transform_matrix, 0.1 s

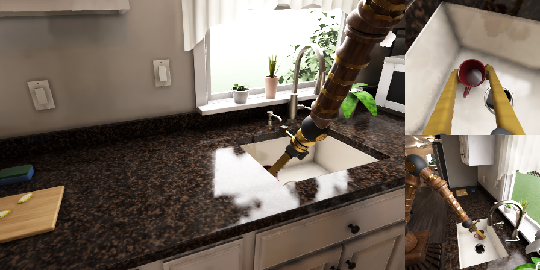R 823 -94 67, 46 25 -86, 48 -88 0, 84. Camera 20 468 696, 87 -29 -41, -33 -94 -3
matrix: 0.752 0.476 0.456 0.823 0.407 -0.880 0.246 -0.094 0.518 0.000 -0.855 0.067; gripper: 0.084

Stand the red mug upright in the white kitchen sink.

matrix: 0.753 0.476 0.455 0.823 0.408 -0.879 0.245 -0.094 0.516 0.001 -0.856 0.057; gripper: 0.075
